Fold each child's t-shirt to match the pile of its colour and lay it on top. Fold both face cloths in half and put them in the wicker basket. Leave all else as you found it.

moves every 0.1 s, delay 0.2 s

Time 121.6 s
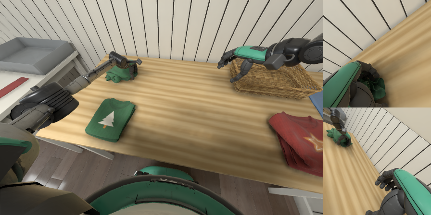C555 R563572339488597523456474586061t515509624i521585625m504585625r487586621l473587610e624542236 L449623403501599510491510401060t514491624i521415625m504416625r487416622l472414609e417565296 E509549

Lt502483498i500509499m500505499r500503500l500502500
Lt501487498i500508499m500506499r500505500l500504500
Lt499508501i501498500m500501500r500499500l500499500
Lt499510502i500498501m500502501r501500500l501500500
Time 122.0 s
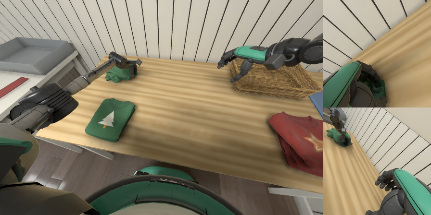C555 R563572339488597523456474586061t515509624i521585625m504585625r487586621l473587610e624542236 L449624403501599510491510401036t516474623i521425625m504421624r487422622l472420609e416565295 E509549

Ll500499500
L499500499t500501500i500502500r500503500l500503500
Lt500497500r500506500l500506500
L499501499t500491499i500504500m500502500r500506500
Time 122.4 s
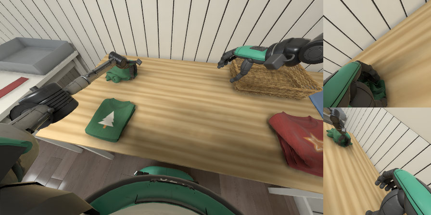C555 R563572339488597523456474586061t515509624i521585625m504585625r487586621l473587610e624542236 L449624403501599510491510401044t515482624i521423625m504423625r488422622l473420609e416565295 E509549

Lt500486498i500506499m500503499r500504500
Lt501479495i500511498m500506499r500503500l500502500
Lt501482495i500511498m500507499r500504500l500504500
L500499499m500506499r500505500l500505500
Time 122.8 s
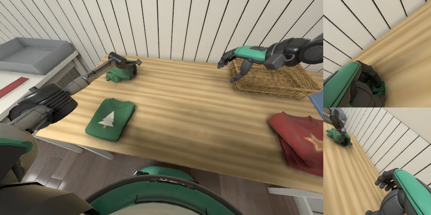C555 R563572339488597523456474586061t515509624i521585625m504585625r487586621l473587610e624542236 L449624403501599510491510401025t516468622i521430624m504426625r488428622l473425609e416565295 E509549

L499499499t500498500m500504500r500505500l500506500
Lt500502502m500503500r500505500l500505500
L499500499t499505503i500500501r500504500l500504500
Lt500502502r500503500l500503500
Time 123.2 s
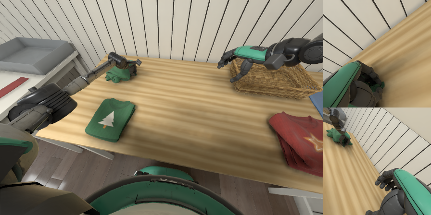C555 R563572339488597523456474586061t515509624i521585625m504585625r487586621l473587610e624542236 L448624402501599510491510401009t516459620i521438623m504432624r488433622l473432609e415565295 E509549

Li500501500m500502500r500503500l500503500
L499499499t500497499i500503500m500503500r500503500
Lt501493498i500505499m500504500r500503500l500502500
L499500499t500495498l500502500
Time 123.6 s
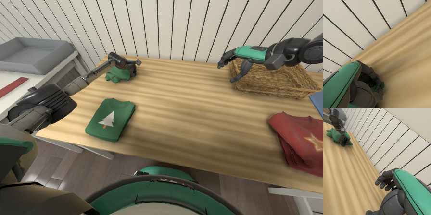C555 R563572339488597523456474586061t515509624i521585625m504585625r487586621l473587610e624542236 L448624402501599510491510401009t516461622i521439624m504435624r488437622l473435609e415565294 E509549

Lt500494498i500504499m500503500r500502500l500502500
Lt500493498i500504499r500502500l500502500
Lt501490496i500506498m500503499l500502500
L499499499t502483492i499510496m500506498r500502500l500502500
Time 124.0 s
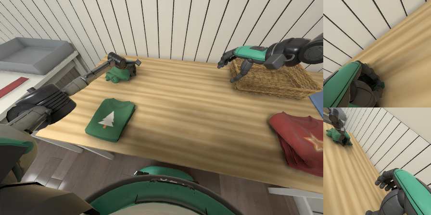C555 R563572339488597523456474586061t515509624i521585625m504585625r487586621l473587610e624542236 L448624402501599510491510401001t516456621i521442624m504438624r488440622l473438609e415566294 E509549

Lt502481491i499512496m500506498r500502499l500502500
L499500499t503480490i499513495m500506498
L500500499t503479489i500515495m501506498r500502500l500502500
Lt503478488i500516494r500502500
L500500499m501507498l500502500
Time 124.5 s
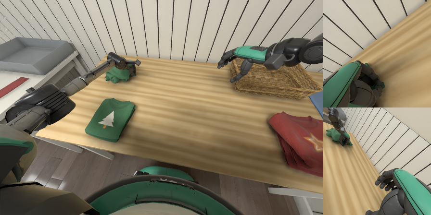C555 R563572339488597523456474586061t515509624i521585625m504585625r487586621l473587610e624542236 L448624401501599510491510401000t516454621i521441624m504441624r488442621l473440609e414566294 E509549

Li498517494r500502500
Ll500502500
Lt502477488m500507497r500502500
Lt503476487i499517493m500508497r500502500l500502500
Li499518493
hold
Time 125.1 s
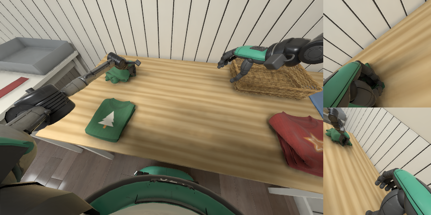C555 R563572339488597523456474586061t515509624i521585625m504585625r487586621l473587610e624542236 L448624401501599510491510401000t517454621i522442625m504442624r488445622l473443609e414566294 E509549

Lr500501500
Lt502475487l500501500
Lr500501500
R500500499501500500500 L500498499i498518492
R500499498502501501500 L500494499i498519492m500508496r500502500
R501499497503501501500 L500490499t503475486l500501500
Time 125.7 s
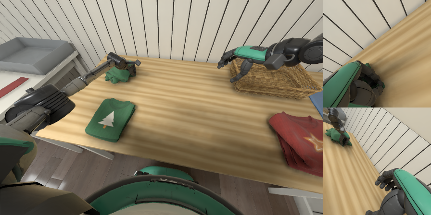C555 R563572339488596524456474586061t515509624i521585625m504585625r487586621l473587610e624542235 L448623401501599510491510401000t517454622i522442625m504442625r488446622l473445609e414566294 E509549

R501500496504501501500 L502487499e494493501
R501500496504501502500 L502485498
R501499496503501502500 L502484498
R501499495503500501500 L503481498502501500500
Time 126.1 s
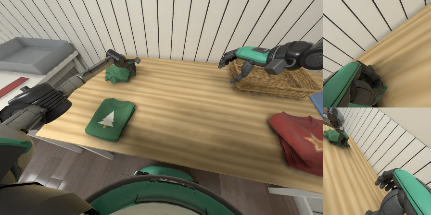C555 R563572337486595529458468585061t515509624i521585625m504585625r487586621l473587610e625541232 L448618400501599510491510401000t518454622i523442625m504444624r488448622l473445609e411563294 E509549

R501500495504501501500 L503480497504501499500
R501500495504501502500 L503478496505502499500
R501499495503501502500 L505476496506502499500
R502499495503501501500 L506473496506502499500
